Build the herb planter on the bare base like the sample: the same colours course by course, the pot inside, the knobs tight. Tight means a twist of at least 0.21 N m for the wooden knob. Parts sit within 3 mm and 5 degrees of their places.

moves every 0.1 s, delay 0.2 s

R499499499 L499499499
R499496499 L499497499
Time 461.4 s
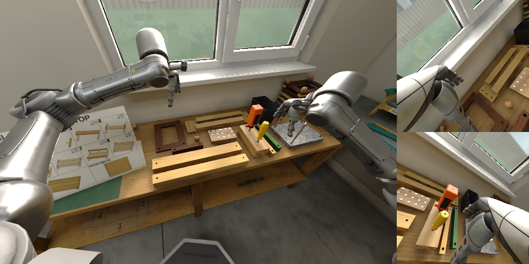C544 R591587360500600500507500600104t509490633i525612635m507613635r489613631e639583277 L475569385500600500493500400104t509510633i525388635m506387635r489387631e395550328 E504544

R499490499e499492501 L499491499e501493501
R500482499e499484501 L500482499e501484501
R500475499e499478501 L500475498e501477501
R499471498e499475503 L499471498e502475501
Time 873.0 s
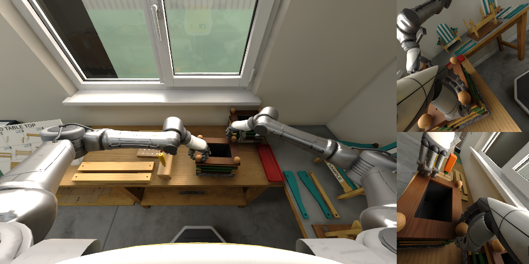C548 R553646371502600501405502530032t515527634i525574635m507575635r489575632e630583296 L502645339499600499402498479033t515474634i525425635m506425635r489424631e393588312 E500549

R498496499499440501500t501504500i500496500m500495500 L500499499502440500500t501495500i500504500m500504500r500505500
R498497498499444501500r500494500 L499499499502444500500i500504500m500504500r500505500
R498498499499455500500t500503500i500496500m500501500 L499499498502455500500t500499500i500504500m500504500r500504500
R499498498499473499500t500501500i500499500m500500499r500497500 L500499498501473501500t500495499i499502500m500500499r500504500e527520492
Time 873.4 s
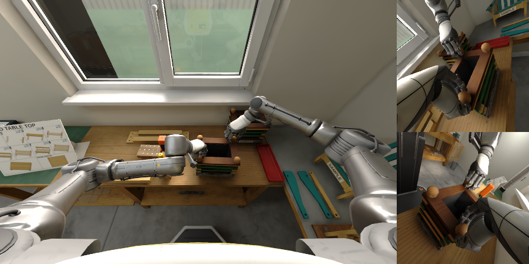C548 R553646371500600501408500460028t515529634i525572635m507573635r489571631e620580308 L502645339500600499440499420027t515471634i525427635m506428635r489428631e400609300 E500549

R499498498499499499500t501508498i499497499m500498499 L500499498501499501500t501489497i499505498m500501499
R499499498499524499500t501515496i499494498m500495499 L499500499501524501500t501483495i499508497m500503498r500501500
R499500498500543500500t501512497i499495499 L499500499500544501500t501483495
R499499498500554500500t501513497e538504466 L499499500500554501500t501484496i499508498m500504499r500501500
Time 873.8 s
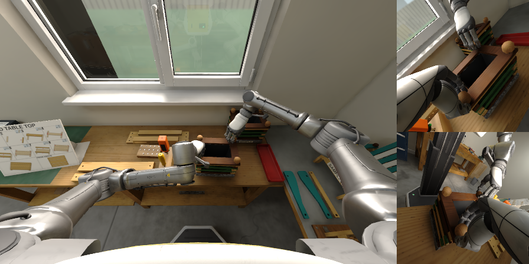C548 R553645371500600500420500440026t515529634i525571635m507572635r489568631e611579315 L502646339500600500461500408025t515470634i525429635m506428635r489432631e409618295 E500549

R500499498500559500500t501515496i499494498 L499499500500559500500t501485496
R500500498500560501500t501515496i499493498 L500499500499559499500t501485496
R499500498501558501500t501516496i499491498m499495499r500499500e519526460 L500499500499558499500t501485496
R499499498502557501500t501516496r500498500e505543461 L499499501499557499500t501484496m500504499
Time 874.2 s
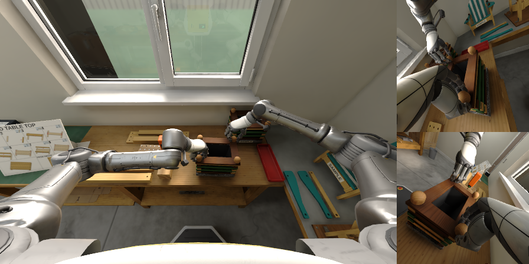C548 R553645371502600499402502520024t515531634i525571635m507571635r489568631e628581299 L502646339498600501405499469024t515469634i525429635m506429634r489433631e394593309 E500549

R499499498502557501500t501516496 L500499501499556500500t501484496
R499499499502555501500t501511497i499494498m500496499 L500499500499554500500t500489497i500506498m500503499e537469531
R499499499501546500500t500503499i500498499m500499499r500501500 L501498499498546499500t500497500i500502500m500501500
R499499499501531500500t500499500i500500499m501500500r500502500 L501498498498532499500t500501500i499500500m500499500
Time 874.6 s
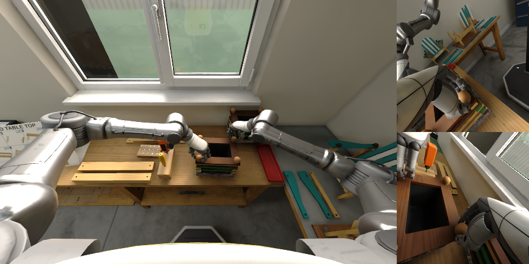C548 R553645371500600499437501578024t515531634i525571635m506571635r489566631e629594288 L501646340499600501407498536023t515468634i525429635m506429634r489433631e398573322 E500549

R499499499501506499500t500499500i500501500m500501500r500502500 L500498498499506500500t500501500i499499500r500499500
R499499499501481499500t500499500m500501500r500502500 L499499498500481501500i500499500m500498500r500498500
R499499498500461499500m500502500r500502500 L498500499500461501500t500500499m500498500r500498500
R499499498500450500500t500498500i500502500m500503500r500504500 L499500498500450500500t500502499i500498500m500498500r500497500e466523475
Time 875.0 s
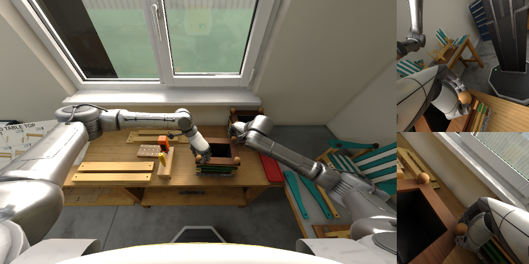C548 R552646370500600500462500593027t515529634i525572635m506572635r489568631e623605283 L502646339500600500421500561027t515471634i524428635m506428634r489433631e407571327 E500549

R500498499500445501500i500502500r500503500e511451530 L499499498501445499500e468545464
R501498500500444501500 L499499497501444498500t500501500
R500497501499442501500t500499500m500501500r500504500 L499499498501443498500t500501500m500499500r500497500
R498497500499441501500t500501500i500499500m500498500r500499500 L500500498501441499500t500501501i501500500m500500501r500501500
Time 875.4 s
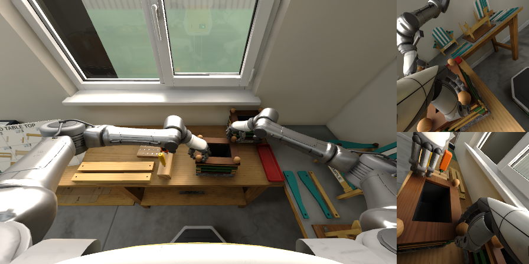C548 R553646371501600500408501538032t515527634i525575635m506575635r489572631e630585294 L501646339499600499401498487031t515473633i524426635m506426635r489429631e393585314 E500549

R497496499499440501500t501505500i500499500m500495500r500497500 L500499499502440500500t500497501i501504500m500503501r500502500
R498497499499441501500i500501500m500495500 L500499499502441500500m500504500
R499497499499451500500i500501500m500496500 L500499499502450500500t501495500i500504500m500505500
R498498498499464500500t500504499i500497499m500499499r500498500 L500499498501464501500t500497499i499500500m500501500r500502500
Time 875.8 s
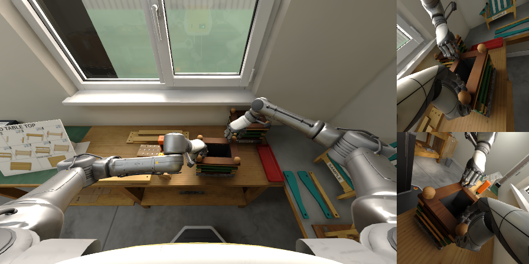C548 R553646371500600501409500458028t515529634i525574635m506572636r489570631e617580310 L502646339500600499442499419027t515471634i525428635m506428635r489430631e402611298 E500549

R499498498499489499500t501510497i499493498m500497498 L500499498501489501500t501490497i499503499m500501499
R499498498499514499500t501516495i499490498m500496498 L499500499501514501500t501484496i499507498m500504498r500502500e487488508
R499498498500537499500t501516496 L499500499501537501500t501484496i499508498m500505498
R499499498500551500500t501515496m500495499r500499500 L499499500500551501500t501484496i499508498m500506498
